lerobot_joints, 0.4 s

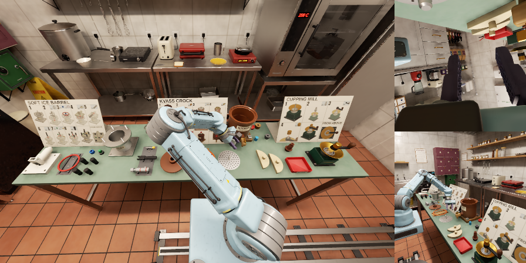R joints -55 62 -62 116 -2 61 -89, 438 -24 114, -34 -64 -69, 87 -49 2, 39. Torso joints 537. Base. Head 0 49. Camera 18 184 722, 66 0 -75, 0 -100 0
{"j1.pos": -54.8, "j2.pos": 61.8, "j3.pos": -62.0, "j4.pos": 116.5, "j5.pos": -2.4, "j6.pos": 61.1, "j7.pos": -88.6, "grip.pos": 54, "t1.pos": 537.2, "forward.pos": 0.0, "left.pos": 0.0, "turn_left.pos": 0.0, "pan.pos": 0.1, "tilt.pos": 48.8}

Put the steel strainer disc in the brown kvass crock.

{"j1.pos": -50.7, "j2.pos": 55.9, "j3.pos": -59.9, "j4.pos": 119.4, "j5.pos": 8.4, "j6.pos": 60.2, "j7.pos": -87.1, "grip.pos": 54, "t1.pos": 537.1, "forward.pos": 0.0, "left.pos": -0.1, "turn_left.pos": 0.0, "pan.pos": 0.1, "tilt.pos": 48.8}
